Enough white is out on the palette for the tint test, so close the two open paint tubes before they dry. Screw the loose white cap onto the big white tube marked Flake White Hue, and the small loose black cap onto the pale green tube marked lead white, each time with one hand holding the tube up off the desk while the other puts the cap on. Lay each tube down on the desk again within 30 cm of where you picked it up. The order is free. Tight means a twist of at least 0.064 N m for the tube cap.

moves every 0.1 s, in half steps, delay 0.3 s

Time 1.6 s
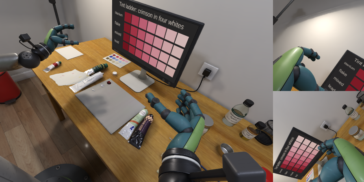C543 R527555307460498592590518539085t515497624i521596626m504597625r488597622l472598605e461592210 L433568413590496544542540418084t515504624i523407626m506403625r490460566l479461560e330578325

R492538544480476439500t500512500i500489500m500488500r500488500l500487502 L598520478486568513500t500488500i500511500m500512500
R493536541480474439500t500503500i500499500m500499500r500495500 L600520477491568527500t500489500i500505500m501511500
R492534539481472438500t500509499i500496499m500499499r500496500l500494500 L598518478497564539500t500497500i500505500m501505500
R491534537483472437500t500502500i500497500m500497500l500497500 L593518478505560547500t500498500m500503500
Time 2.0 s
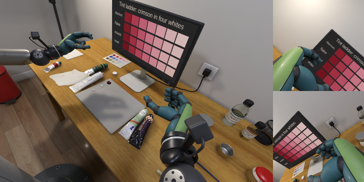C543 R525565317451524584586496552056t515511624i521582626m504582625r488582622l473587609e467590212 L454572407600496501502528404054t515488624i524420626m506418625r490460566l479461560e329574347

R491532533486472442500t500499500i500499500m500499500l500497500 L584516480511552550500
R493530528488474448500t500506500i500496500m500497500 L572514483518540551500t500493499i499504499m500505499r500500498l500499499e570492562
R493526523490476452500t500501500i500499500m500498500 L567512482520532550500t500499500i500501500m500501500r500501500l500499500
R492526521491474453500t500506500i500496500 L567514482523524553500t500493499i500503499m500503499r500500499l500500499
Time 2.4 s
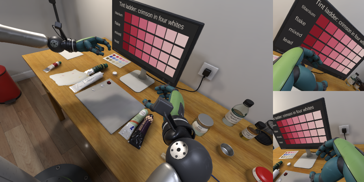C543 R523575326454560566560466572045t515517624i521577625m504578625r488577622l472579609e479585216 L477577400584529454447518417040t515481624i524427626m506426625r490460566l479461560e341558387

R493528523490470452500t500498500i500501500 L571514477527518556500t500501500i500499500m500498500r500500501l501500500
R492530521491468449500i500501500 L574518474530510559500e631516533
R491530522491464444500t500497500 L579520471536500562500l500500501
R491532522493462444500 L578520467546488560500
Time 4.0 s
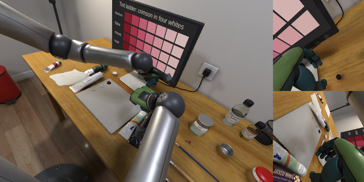C543 R519606339523589540422493562043t515518624i521576625m504576625r488576622l472578609e496573232 L535609374502600504446504416036t515479624i523428625m506427625r490460566l478461560e436567371

hold
R499502503t500499500l500501500
R497512508t500495500i500505500m500505500r500505500l500505500 L500506500
R495526513500498500500t500495500 L499514498
R495544518 L498524496
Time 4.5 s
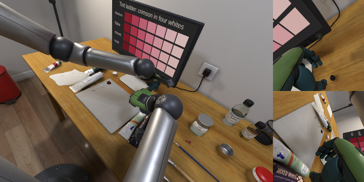C543 R519607339523589540422493562043t515518624i521576625m504576625r488576622l472578609e496574232 L536611373502600503446504416036t515479624i523428625m506427625r490460566l478461560e437567370

R496556520500498500500 L498530496
R497552512 L498530496
R500536504 L498528496
R506522495 L499526498
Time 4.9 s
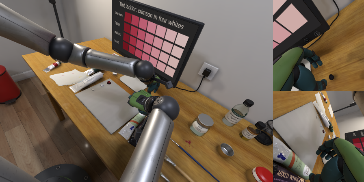C543 R518615342522589540421493561052t515514624i521581625m504581625r488581622l472583609e494576236 L536615372502600503446504416036t515479624i523428625m506427625r490460566l478461560e436569368

R515510489 L499524498e502500499
R523504483 L499520498
R524502482t501498500 L500516500
R511506490t501497500 L500514500
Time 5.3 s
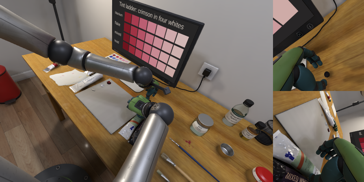C543 R519622343522589540421493560052t515514624i521581625m504581625r488581622l472583609e492576237 L536620372502600503446504416036t515479624i523428625m506427625r490460566l478461560e436570367

R498512501 L500512500
R495522504t501497500 L500512500
R498524501t501502500i500497500m500497500r500497500l500497500 L500512500
R505516496i500499500m500499500r500495500l500495500 L500510500
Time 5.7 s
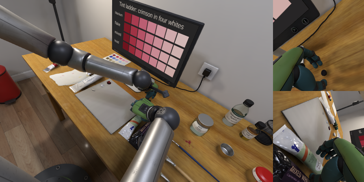C543 R522623340522589540421493560051t514514624i521581625m504581625r488581622l472583609e493576236 L536624372502600503446504416036t515479624i523428625m506427625r490460566l478461560e436570366

R508508494t501508500i500496500m500498500 L499510498
R508508494t502514498i500492499m500496499 L499510498
R504512498t502517497i500489499m500495499r500497500l500497500 L500512500
R500512500t501512498i500491499r500497500
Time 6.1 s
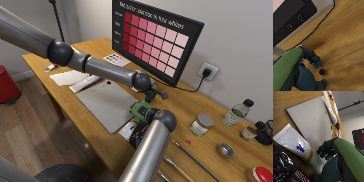C543 R522626340522589540421493560047t514517624i521579625m504579625r488578622l472579609e492577236 L536627372502600503446504416036t515479624i523428625m506427625r490460566l478461560e436571366

R500512500t499490502i500501501m500500501r500501500l500501500 L498514501t501501501
Rt500487502i500501500r500502500
Rt500486502i500501500 L498514501503500501500t502501501
Rt501487501
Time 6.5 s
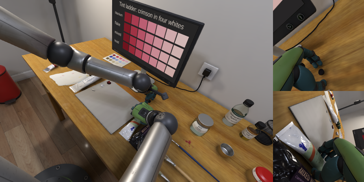C543 R523628339522589540421493561033t515528623i521575625m504576624r488575622l472576609e492577237 L536627371503600503446504416036t514479624i523428625m506427625r490460566l478461560e437570366

R502508499t502488501
Rt503489501 Lt503501501
Rt504490501
Rt505491501
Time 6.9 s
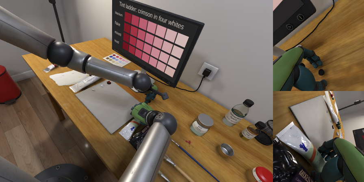C543 R523628340523589540421493560040t513521624i521576625m504576625r488576622l472578609e492577237 L536627371502600503446504416037t514479624i523428625m506427625r490460566l478461560e437570365

Rt506492501
L499512498
Rt507493500 L501506497t504501500
Rt507494500
Rt507494500
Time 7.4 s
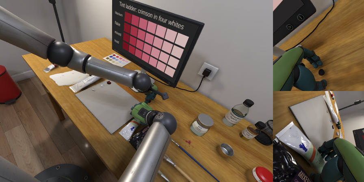C543 R523628340523589540421493560045t512516625i521576625m504576625r488576622l472578609e492577237 L536627372502600503446504416037t514479624i523428625m506427625r490460566l478461560e437570365

Rt508494501 Lt503501501
Rt508495501 Lt503501501
hold
R501508497
R501506497t506497500i500498500m500498500r500498500l500498500 Lt502498500i500501500m500501500
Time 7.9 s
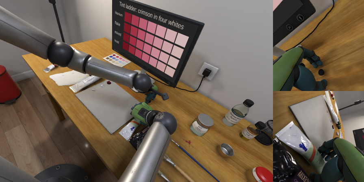C543 R523628340523589540421493560044t514516624i521576625m504576625r488576622l472578609e492577237 L536626371502600504446504416037t515479625i523428625m506427625r490460566l478461560e437570365

Rt503504500i500495500m500495500r500495500l500495500 Lt500494499i500504500m500504500
Rt501505500m500495500r500495500l500495500
Ri500501500m500499500r500495500l501495500 L500506500i500504500m500504500
Rt502505500i500502500m500501500r500495500l501495500 Lt501496500i500504500m500504500
Rt502505500r500495500l500495500 Lt501496500i500504500m500504500
R498504501t502506500r500494500l500495500 Li500504500m500504500
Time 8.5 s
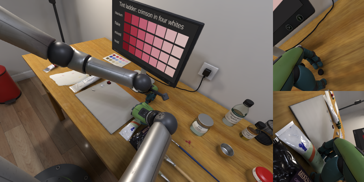C543 R523628339523589540421493561039t513518624i521572625m504572626r488572622l472573609e492577237 L536627371502600504446504416030t514476624i523431625m506430625r490460566l478461560e437570365

Rt502506500r500499500l500495500 Lt500495500i500504500m500504500
Rt502506500l500495500 Lt500495500i500504500m500504500
Rt503506499i500497499m500498499r500502499l500504500 Lt500495500i500504500m500504500
Rt503513497i500493499m500496499 Lt500494500i500504500m500504500
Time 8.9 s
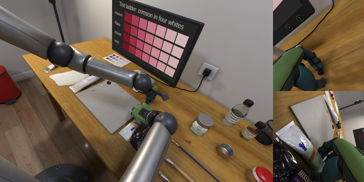C543 R523628339523589540421493561037t513521625i521574625m504573626r487566622l472566609e492577237 L536627371502600504446504416022t515474624i523437625m506436625r490460566l478461560e437570365

Rt504519495i500490498m500495498r500499499 Lt500494500i500504500m500504500
Rr500498500l500501500 Lt500493499i500505500m500504500
Rt503517496i500491499m500494499l500499500 Lt500493499i500505500m500504500
Rr500497499 Lt501497499i500501500m500501500
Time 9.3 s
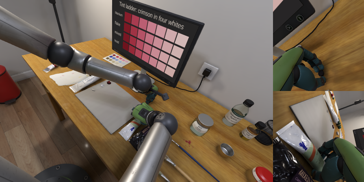C543 R523628339523589540421493561032t513525624i521572625m504572625r487568621l472569609e492577237 L536627371502600504446504416015t515471625i523441625m506441625r490460566l478461560e437570365

Ri500491498 Lt501492498i500501499m500502499r500500499l501500499
Lt501488497i499503498m500503498r500500497l501500497
Lt501486496i499505498m499505497
Lr500500497l501500497
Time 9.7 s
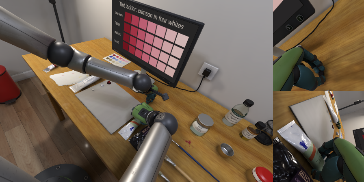C543 R523628339522589540421493560030t514526624i521571625m504571625r487567621l472569609e492577237 L536627371502600504446504416011t515469625i524444626m506443626r490460566l478461560e437570365

Li499506498r500500497
Lm500506498r500500497l500500498
Lr500500497l500500498
hold
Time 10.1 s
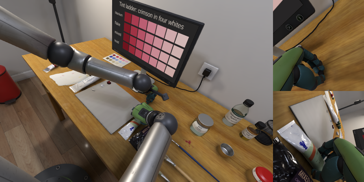C543 R523628339523589540421493561030t514525624i521571625m504571625r487567621l472569609e492577237 L536627371502600504446504416008t515467624i524444625m506443625r490460562l479461556e437570365

Lr500499497l500499498
R498498501t501516496 L498498501
R498488501 L496490502
R496468500t500512497i500494499m500496499r501499500 L487474502r499499499l500499498
R492448502t500513497i499493499 L472458502497502499500
R484438503504486498500t500515497i499492499 L452448505489506492500
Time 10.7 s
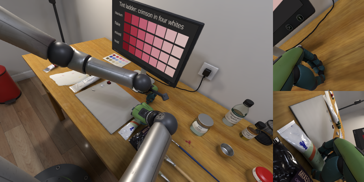C543 R523628339522589540421493561030t514525624i521571625m504571625r487567621l472569609e492577236 L536626371502600504446504416008t515467624i524444625m506443625r491459558l479460553e437570366

R478436504508470498500t500517496i499490498m500495498 L432444510480512485500m500506497r500499499l500499499
R475442503511460499500 L415444512473518480500e381508581
R475454503513456498500 L408446511468522475500
R471464505513452498500i500491498 L403450511467522473500
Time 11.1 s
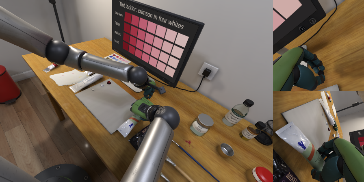C543 R520617340520588543416492554031t514525624i521572625m504571625r488567621l472569609e495575235 L528617372507600499443503418008t515467624i524444625m506443625r490458557l478459551e424573376

R468466507513452498500 L401452512469522473500
R463468506512452497500 L402456509470520470500
R460470508512452497500 L400458508470520470500
R456472510511452499500 L397458507471520467500
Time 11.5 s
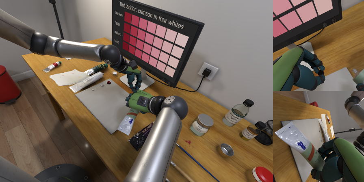C543 R514607341504583556403490522031t513525624i521571625m504571625r488567621l472569609e498571240 L509605374523594475431498428008t515467624i524444625m506443625r490458556l478458551e393571391

R452474510511450499500 L396460505470520465500
R452478510510454497500 L403466502472518465500
R452480510510458497500e508478531 L411470500471516463500
R450482511510460497500e511474528 L420474496471516458500
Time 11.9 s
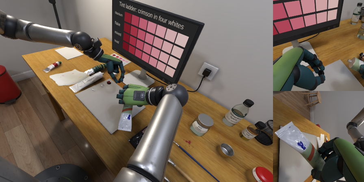C543 R504601343484577561402491485031t513525624i521571625m504571625r488567621l472569609e499567248 L488595374539579453421503439008t515467624i524444625m506443625r490458556l478458551e361555400

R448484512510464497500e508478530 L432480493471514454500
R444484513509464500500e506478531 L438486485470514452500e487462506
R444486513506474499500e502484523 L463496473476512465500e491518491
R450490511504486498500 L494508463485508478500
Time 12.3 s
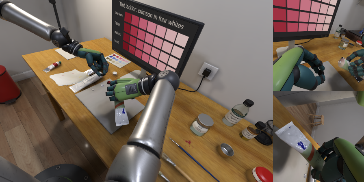C543 R494597345468573560410495457031t513525624i521571625m504571625r488567621l472569609e501564253 L472589373550559436416513447008t515467624i524444625m506443625r490458556l478458551e349536404

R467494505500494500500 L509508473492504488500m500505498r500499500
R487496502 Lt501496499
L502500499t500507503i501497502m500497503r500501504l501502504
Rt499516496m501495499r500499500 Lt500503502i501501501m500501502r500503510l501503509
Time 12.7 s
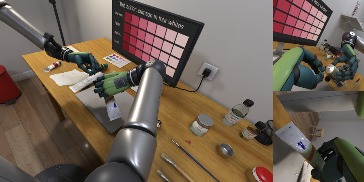C543 R480594347457571556420499440031t513525624i521571625m504571625r488568621l472569609e500562258 L465587367557532424418528450000t515458622i523448624m506448623r490458556l478458551e348538403

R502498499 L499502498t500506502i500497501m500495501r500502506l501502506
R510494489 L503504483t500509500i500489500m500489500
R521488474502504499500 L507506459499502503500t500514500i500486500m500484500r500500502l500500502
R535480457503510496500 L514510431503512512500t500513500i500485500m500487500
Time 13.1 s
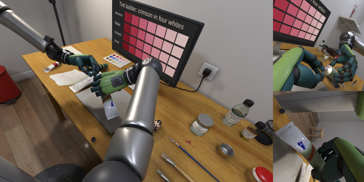C543 R480594347456571556420498440031t513525624i521571625m504571625r488568621l472569609e500562258 L466587366557531424418528450000t515462624i524447625m506446625r490459561l479460555e348538403

R546474443502518495500 L520514408512520521500
R552472437502522495500 L525518399528524526500
R551472436502522495500e520496413 L526522397542526529500t500501500
R551470436504522494500e517492414 L526526401554526530500
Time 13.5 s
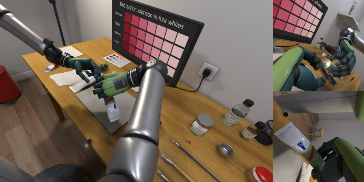C543 R486591341461571559417501444031t513525624i521571625m505571625r488568621l472569609e504562247 L468590355550536421414524456030t515476624i524431625m506430625r490460566l479461559e351543402

R551470436504522494500e511490417 L524532402565524529500
R543476446503516496500 L519540414571522524500
R532482460502508499500 L514544427575520517500
R518488478 L511546444578518514500
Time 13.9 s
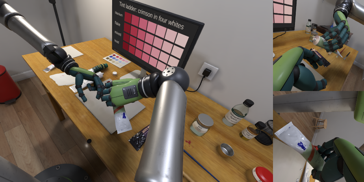C543 R497585327475571566409506459031t513525624i521571625m505571625r488568621l472569609e507561228 L473596333525569432403515479034t515478624i524429625m506429625r490460566l479461560e369551404

L510548455578516509500e611568440
L504550471558512506500e580548449
L501550484532506502500e538530464
L499536494514502502500
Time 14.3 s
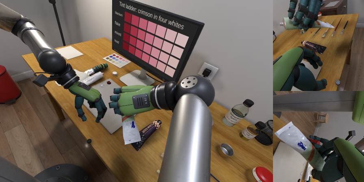C543 R503582320480570568407507465031t513525624i521571625m505571625r488568621l472569609e508560223 L475606320508595471400508498034t515478624i524429625m506429625r490460566l479461560e387564397

hold
L500502500
hold
Lt500502500i500498500m500498500
